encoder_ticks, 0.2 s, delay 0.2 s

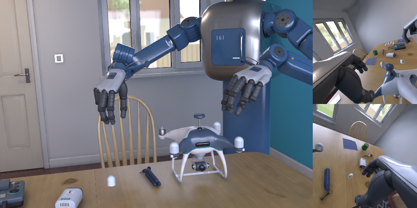R joints 49 43 -47 104 42 -78 37, 792 -237 994, -1 0 -100, 99 14 -1, 79, tips 22 14 177, 33 112 178, 9 116 178, -14 57 94, -30 56 84. L joints 16 49 -25 135 25 -66 53, 647 202 1033, 30 -26 -92, -95 5 -32, 77, tips 22 -16 177, 34 -112 178, 9 -116 178, -14 -57 94, -31 -55 85. Torso joints 448. Camera 1795 621 1283, -82 -54 -18, -54 84 -4
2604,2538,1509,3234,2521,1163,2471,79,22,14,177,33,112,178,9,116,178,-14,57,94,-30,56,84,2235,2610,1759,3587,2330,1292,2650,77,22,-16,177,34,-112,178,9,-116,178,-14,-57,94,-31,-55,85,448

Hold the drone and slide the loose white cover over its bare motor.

2592,2461,1471,3076,2493,1294,2374,54,22,30,177,33,101,178,9,104,178,-14,57,94,-30,55,85,2103,2632,1814,3608,2262,1449,2680,65,22,-23,177,34,-110,178,9,-110,178,-14,-57,94,-30,-55,85,448
